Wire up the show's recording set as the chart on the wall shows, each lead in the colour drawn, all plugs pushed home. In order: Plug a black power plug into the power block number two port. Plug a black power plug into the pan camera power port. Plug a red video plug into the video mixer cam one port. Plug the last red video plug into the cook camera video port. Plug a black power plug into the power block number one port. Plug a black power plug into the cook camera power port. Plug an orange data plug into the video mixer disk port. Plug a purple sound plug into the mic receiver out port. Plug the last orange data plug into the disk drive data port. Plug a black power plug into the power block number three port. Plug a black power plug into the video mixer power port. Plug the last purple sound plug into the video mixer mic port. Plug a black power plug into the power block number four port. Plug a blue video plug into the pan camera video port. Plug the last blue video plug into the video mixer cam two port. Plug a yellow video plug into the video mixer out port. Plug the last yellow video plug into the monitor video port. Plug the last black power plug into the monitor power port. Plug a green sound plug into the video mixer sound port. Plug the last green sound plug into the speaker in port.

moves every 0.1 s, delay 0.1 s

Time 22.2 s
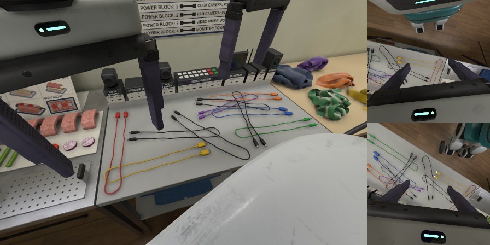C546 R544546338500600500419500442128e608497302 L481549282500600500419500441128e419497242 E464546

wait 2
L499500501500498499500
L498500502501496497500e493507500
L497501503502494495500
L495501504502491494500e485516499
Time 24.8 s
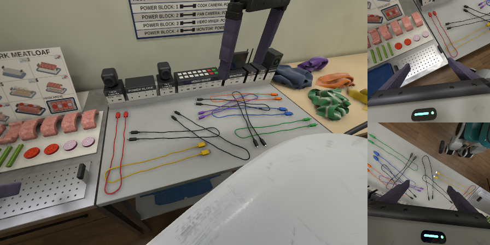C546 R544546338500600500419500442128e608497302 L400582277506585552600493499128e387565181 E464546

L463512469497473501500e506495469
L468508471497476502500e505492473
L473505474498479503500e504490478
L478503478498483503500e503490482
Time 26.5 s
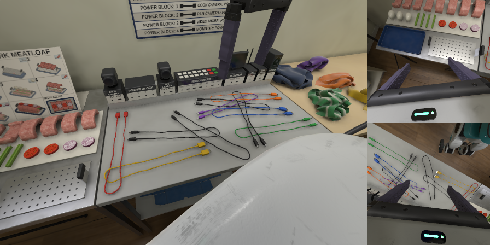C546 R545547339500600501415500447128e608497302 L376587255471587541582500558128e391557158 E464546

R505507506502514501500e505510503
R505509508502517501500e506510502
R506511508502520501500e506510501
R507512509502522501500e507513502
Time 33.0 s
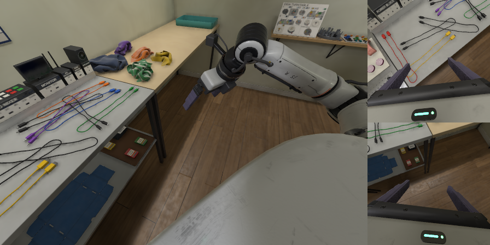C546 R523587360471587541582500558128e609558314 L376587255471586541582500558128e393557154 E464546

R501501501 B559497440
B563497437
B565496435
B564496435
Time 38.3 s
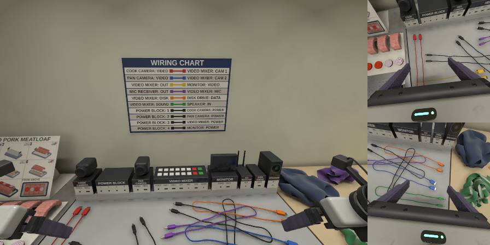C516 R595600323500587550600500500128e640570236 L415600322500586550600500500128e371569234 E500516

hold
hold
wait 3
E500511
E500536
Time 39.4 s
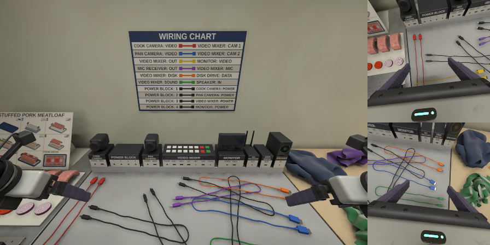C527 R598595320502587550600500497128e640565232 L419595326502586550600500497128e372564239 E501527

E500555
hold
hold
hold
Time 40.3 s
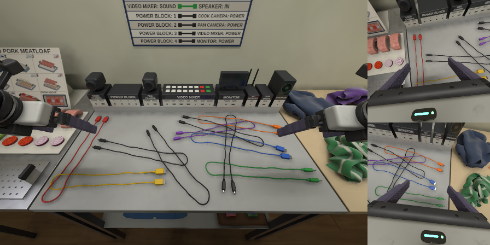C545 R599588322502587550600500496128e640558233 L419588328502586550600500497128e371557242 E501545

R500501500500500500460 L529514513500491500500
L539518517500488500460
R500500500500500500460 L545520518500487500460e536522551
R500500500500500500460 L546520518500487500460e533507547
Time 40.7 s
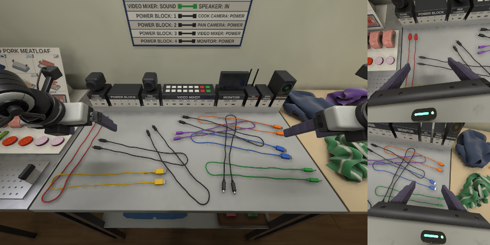C545 R599588322502587550600500496088e640558233 L433595334495587550599500511128e382570257 E501545

R500500500500500500460 L545519518500488500500e533499544
R500500500500500500468 L546521517500488500500e535495542
L545522517500488500500e537492539
L543522517500489499500e536490534
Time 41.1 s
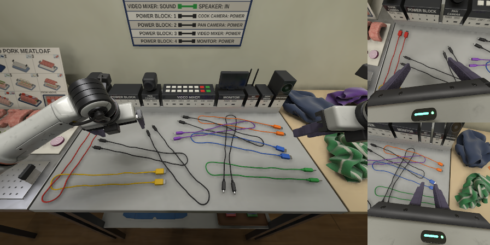C545 R599588322502587550600500496030e640558233 L454603342484587547595501531128e398570278 E501545

L536524517500492499500e531489526
L528525516500495499460e524490518
L519521513500498499460e515492511
L511516508500500499460e507497505
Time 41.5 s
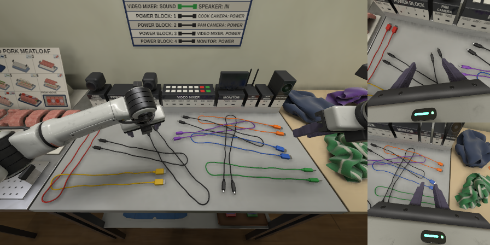C545 R599588322502587550600500496030e640559233 L468613349478586546591501542088e412566290 E501545

L505509504500501498460
L501503501500500499460
L499501500500500500473
hold
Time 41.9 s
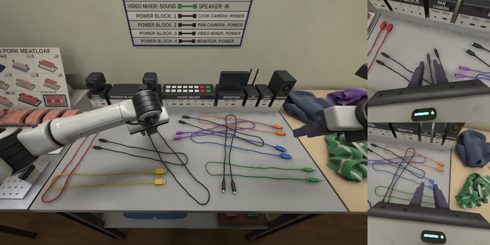C545 R599588322502587550600500496030e640558233 L470616351478586546591500542023e415565292 E501545

L500500499
hold
L500500500
hold
L500501501
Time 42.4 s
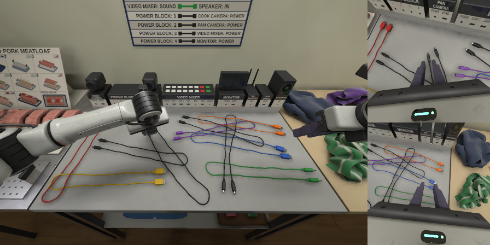C545 R599588322502587550600500496030e640558233 L470616351479586546591500542023e415565292 E501545

L498503504
L496506507500499499500
L494510512500498499500
L493513515500497500500
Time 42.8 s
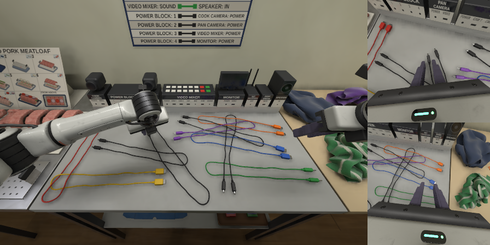C545 R599588322502587550600500496030e640558233 L469618352479587545591500542023e415565291 E501545

L495515511
L497514506
L499511503
L500507501
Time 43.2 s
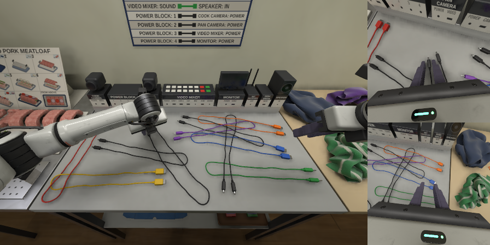C545 R599588322502587550600500496030e640558233 L467624357478587545589500545023e416567291 E501545

L500503500
L500501500
hold
L500500500500500500478
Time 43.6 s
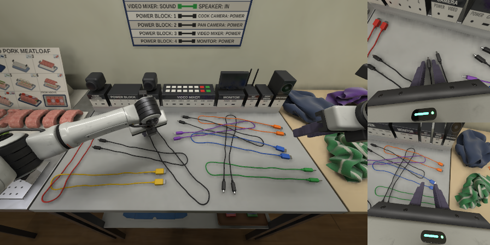C545 R599588322502587550600500496030e640558233 L467626357478587545590500545023e416568291 E501545

hold
hold
hold
hold
hold
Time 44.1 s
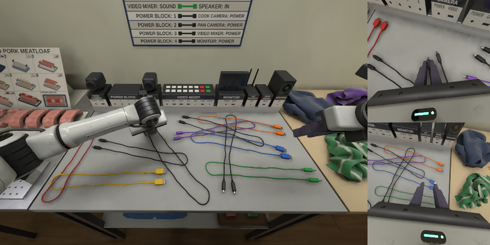C545 R599588322502587550600500496030e640558233 L467626357478587545590500545011e416568291 E501545

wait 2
L501493498
L502484496
L501474495
L497469497499502500500
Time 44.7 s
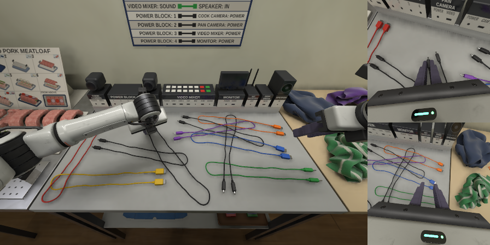C545 R599588322502587550600500496030e640558233 L467621356478586545590500544011e415567291 E501545

L486468505499506500500
L474470514500510500500
L464476521500514500500
L459482525500516500500
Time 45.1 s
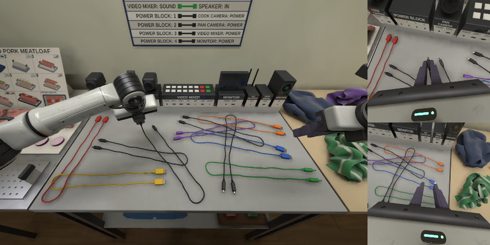C545 R599588322502587550600500496030e640558233 L459608360483587547594500534011e409560290 E501545

L455489528500516500500
L454496528501515500500
L457500528501514500500
L462504526501513500500
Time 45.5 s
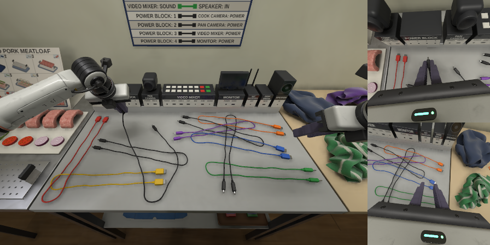C545 R599588322502587550600500496030e640558233 L440604372494587549599500511011e396555283 E501545

L474511523501509500500
L486517519501505500500
L496517514
L500513509
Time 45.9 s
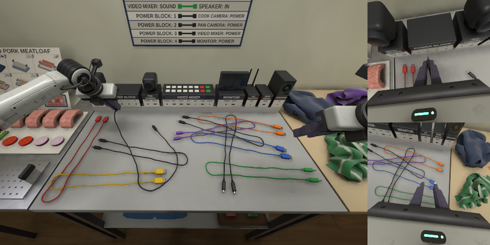C545 R599588322502587550600500496030e640558233 L430609382501587550600499499011e394556281 E501545

L500507505
hold
hold
hold
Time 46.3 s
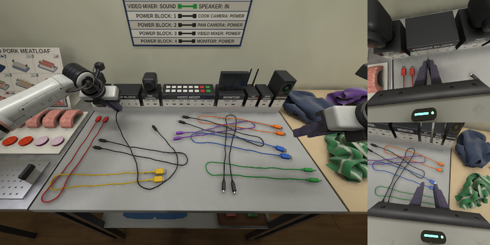C545 R599588322502587550600500496030e640558233 L430612383501586550600500499011e396557282 E501545

hold
hold
L500500501
L501501506
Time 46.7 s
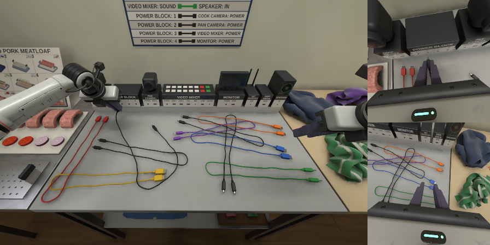C545 R599588322502587550600500496030e640558233 L430612383501586550600500499011e396557282 E501545

L502502512
L501501512
L500500510
L500500508
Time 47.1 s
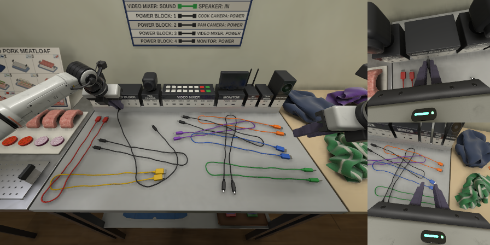C545 R599588322502587550600500496030e640558233 L431613387501587550600500499011e399557285 E501545

L500500509
L499500511
L499500513501500500500
R500501502 L499500512
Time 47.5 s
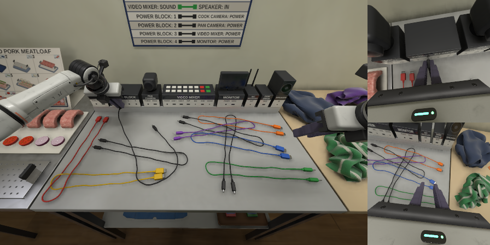C545 R599588322502587550600500496030e640558234 L431613390501587548600500499011e402557288 E501545

L499500507
L499500503
L499500498
hold
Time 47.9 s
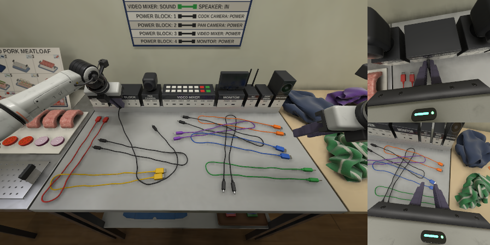C545 R599588322502587550600500496030e640558233 L431613390501587549600500499011e402557288 E501545

L500500498
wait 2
L500500498499500500510
L500500498499500500509
hold
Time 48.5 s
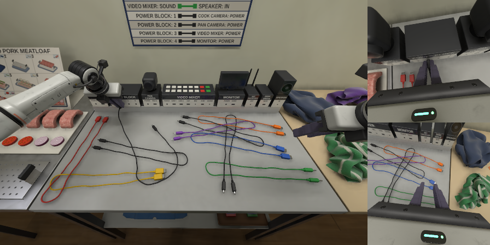C545 R599588322502587550600500496030e640558233 L431613390501587550600500499011e401557287 E501545

hold
hold
L500500499
L500497498
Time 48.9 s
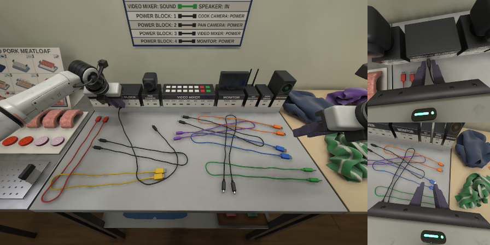C545 R599588322502587550600500496030e640558233 L431613389501587550600500499020e401557287 E501545

L500492494
L500486489
L501479484
L509480480500496500503
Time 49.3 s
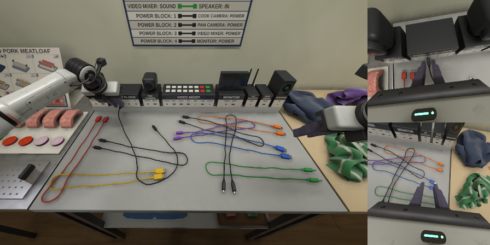C545 R599588322502587550600500496030e640558233 L431609387501587550600500499020e399556285 E501545

L520488478500491500500
L532497477499486500500
L542504477499482500500
L547507477500480501500
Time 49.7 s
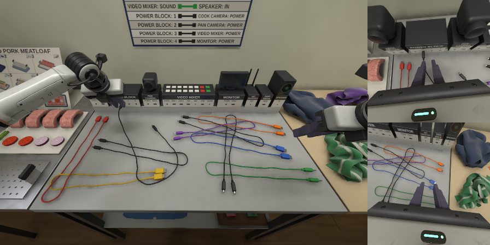C545 R599588322502587550600500496030e640558233 L439603377495587550599499512023e397555284 E501545

L548509476499479501500
L547508476499479500500
L547508476500479500500e544503520
L544511478500482500500e542497518
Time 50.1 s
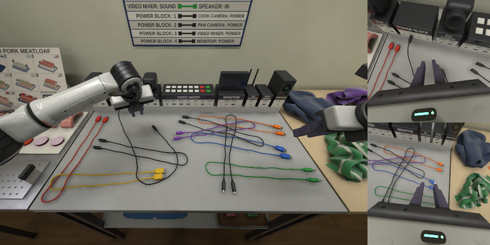C545 R599588322502587550600500496030e640558233 L459606367479587545591500541023e413559293 E501545

L538517483500486500500e537498513
L527520489499492500500e527498508
L516518494499497500500e515499504
L508512498500499499500e506501501
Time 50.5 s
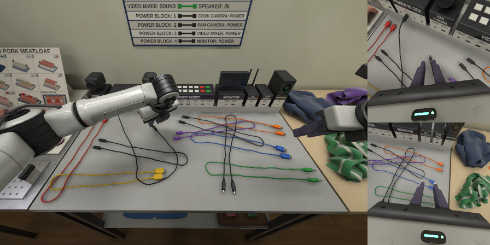C545 R599588322502587550600500496030e639558233 L476613359469586540580501560023e429558299 E501545

L503506500
hold
hold
hold
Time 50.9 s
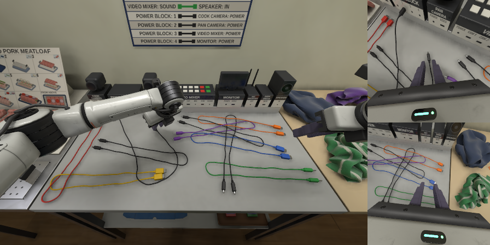C545 R599588322502587550600500496030e640558233 L478617358470587540580500561023e430558299 E501545

hold
L497502503
L494506508
L491510512500499500500
L489513514500498500500
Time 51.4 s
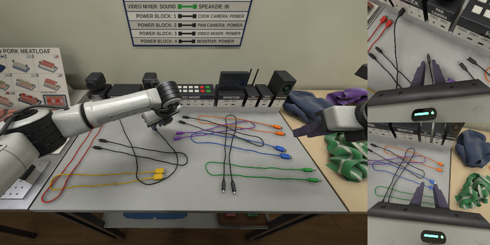C545 R599588322502587550600500496030e640558233 L476618361470587540579500561023e430559299 E501545

L492515511
L495515506
L498511503
L499507501
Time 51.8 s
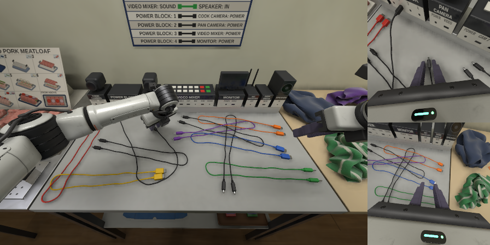C545 R599588322502587550600500496030e640558233 L473625365469587539578500562023e430561298 E501545

L501504500
hold
hold
L500499500500500500477
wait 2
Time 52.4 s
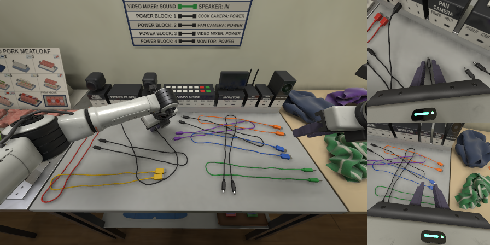C545 R599588322502587550600500496030e640558233 L473626365469587539579500562023e431562298 E501545

hold
hold
hold
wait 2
L501492498
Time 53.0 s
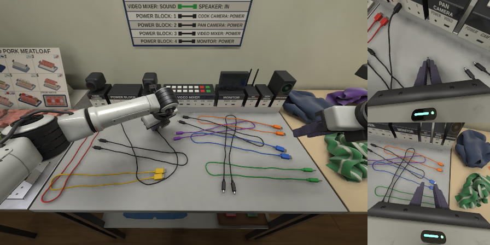C545 R599588322502587550600500496030e640558233 L473626365469587539579500562011e431561298 E501545

L502482497
L503472497500503500500
L500467500500508500500
L491470511500519500500
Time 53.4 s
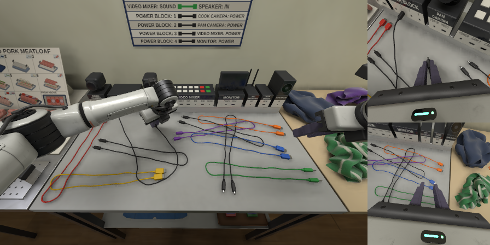C545 R599588322502587550600500496030e640558233 L474617364471587541581500559011e429559299 E501545

L482476522500529500500
L477481527499535500500
L478485529500535500500
L484497526501526499500
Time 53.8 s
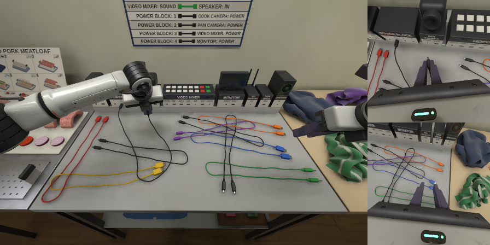C545 R599588322502587550600500496030e640558233 L466607373490587548598501519011e415552296 E501545

L491509523501515499500
L497515517500507500500
L500514511
L500508505
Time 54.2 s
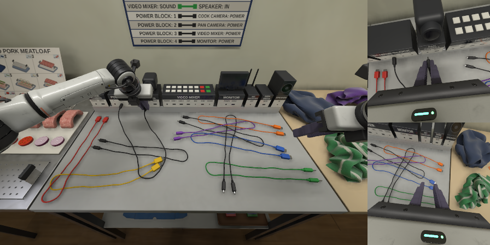C545 R599588322502587550600500496030e640558233 L463609382501587549600499498011e411552293 E501545

hold
hold
hold
hold
L500502505
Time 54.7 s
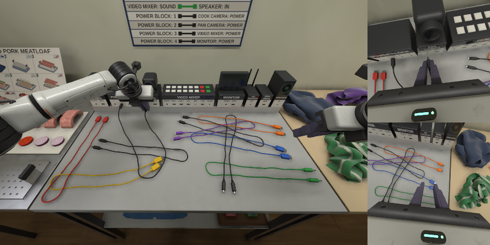C545 R599588322502587550600500496030e640558233 L463612383501587550600500498011e412553294 E501545

L500503511
L500502511501499501500
L500500510
L500500509
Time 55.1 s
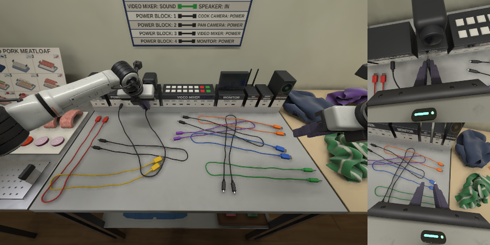C545 R599588322502587550600500496030e640558233 L463613387500587550600500499011e414553295 E501545

L499500510
L499500511
L499500512
L499500512
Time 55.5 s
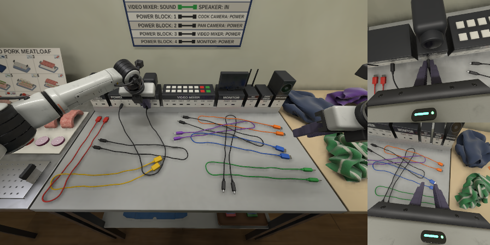C545 R599588322502587550600500496030e640559234 L463613389500587549600501499011e417553297 E501545

L499500507
L499500503502500499500
L499500498
L499500497
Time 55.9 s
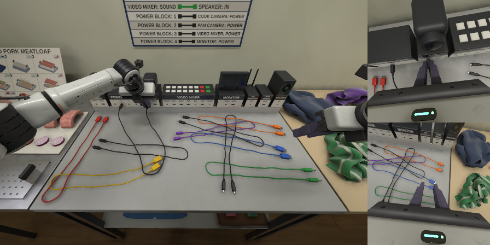C545 R599588322502587550600500496030e640558233 L463612389501587549600500499011e417553296 E501545

hold
hold
hold
L499500498499500501510
L499500498499500501509
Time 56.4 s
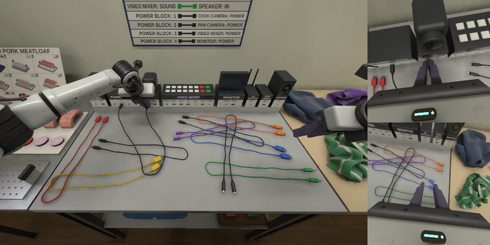C545 R599588322502587550600500496030e640558233 L463613389501586550600500499011e416553296 E501545

hold
hold
L500499498
L500494495
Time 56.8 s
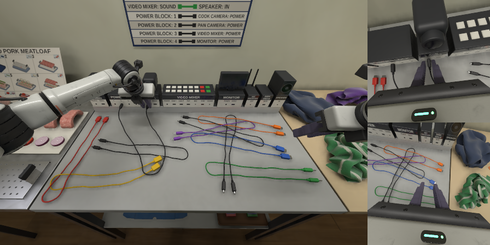C545 R599588322502587550600500496030e640558233 L463612389500587550600500499020e416553296 E501545

L500488491
L498480485
L492477481500500500509
L477481482
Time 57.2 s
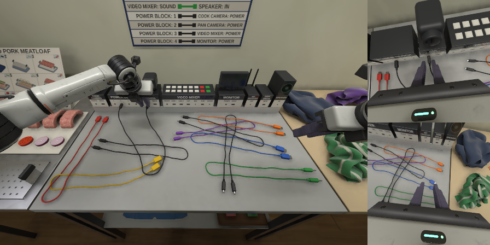C545 R599588322502587550600500496030e640558233 L462606383500586550600501499020e412551295 E501545

L462489484500501499500
L450496485
L443499486499501500500
L442499487499502500500
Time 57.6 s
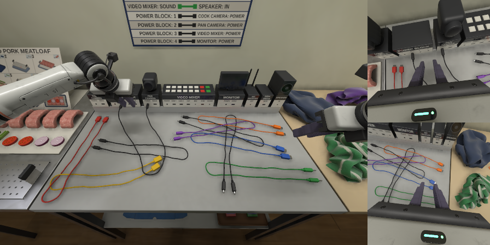C545 R599588322502587550600500496030e640558233 L444602377501586551600500498029e398549286 E501545

L443501487
L446505489500501500500e475495472
L453511491
L465522496
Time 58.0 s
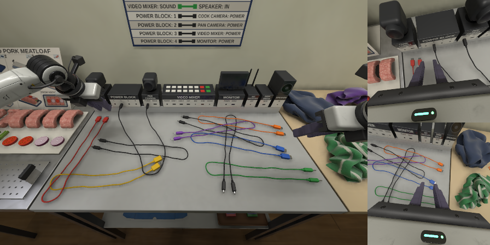C545 R599588322502587550600500496030e640558233 L420603372502586550600500496029e384548273 E501545

L477532500
L485530502
L490521502
L496511501
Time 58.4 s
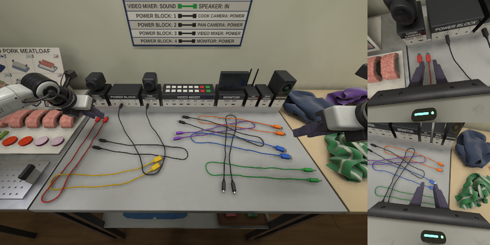C545 R599588322502587550600500496030e640558233 L410615372502587550600500496029e381551268 E501545

hold
hold
hold
hold
L501503504
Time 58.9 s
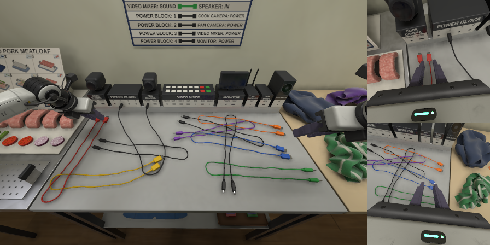C545 R599588322502587550600500496030e640558233 L410616372502587550600500496029e382552268 E501545

L501506509500501500500
L502510514
L502513517
L502515513
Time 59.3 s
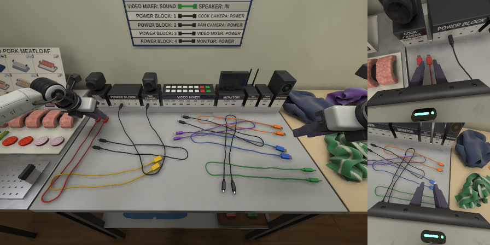C545 R599588322502587550600500496030e640558233 L410620376503587550600500495029e384553271 E501545

L501515507
L500511503
L500507501
L500504500
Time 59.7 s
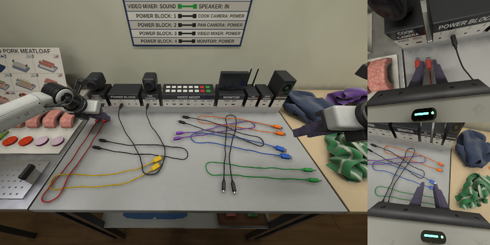C545 R599588322502587550600500496030e640558233 L411625379503587550600500495029e388556275 E501545

hold
hold
L500499500500500500471
hold
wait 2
